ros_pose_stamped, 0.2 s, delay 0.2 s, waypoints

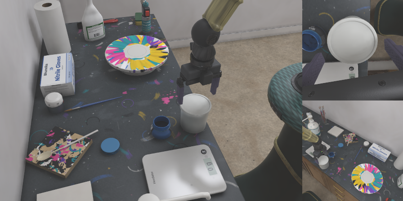R 423 -70 1020, 0 0 -100, -98 -18 0, 110. Camera 701 556 1622, -15 -72 -68, -98 21 -1
pose: {position: {x: 0.4226, y: -0.0700, z: 1.0197}, orientation: {x: 0.767, y: -0.642, z: 0.001, w: 0.000}}
gripper: {position: 0.1100}

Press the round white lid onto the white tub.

pose: {position: {x: 0.4232, y: -0.0697, z: 1.0854}, orientation: {x: 0.766, y: -0.643, z: 0.000, w: 0.000}}
